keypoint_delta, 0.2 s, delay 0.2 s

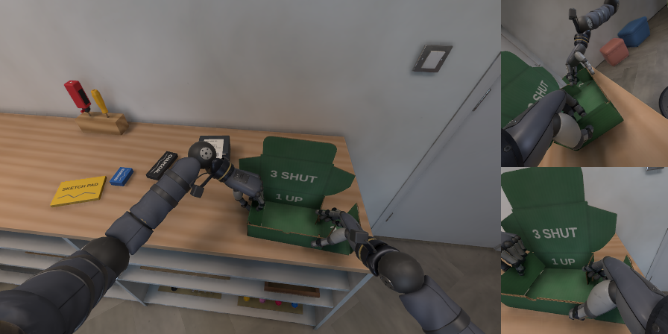R 191 565 323, -62 73 30, 35 -9 93, 77, tips 15 4 126, 25 98 127, 4 93 125, -13 95 121, -28 95 107. L 11 561 392, 21 98 -4, -95 21 23, 5, tips 16 -32 122, 16 -59 123, 6 -45 65, -10 -42 58, -22 -41 52. Base. Camera 621, 0 71 71, 100 0 0

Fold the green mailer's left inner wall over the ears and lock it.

R500504503506497512495503481t501504500i497498500m500500500r500499500l500499500 L488507504519496494510495496t501482494i503520493m500500500r500499498l500499499 B500500500
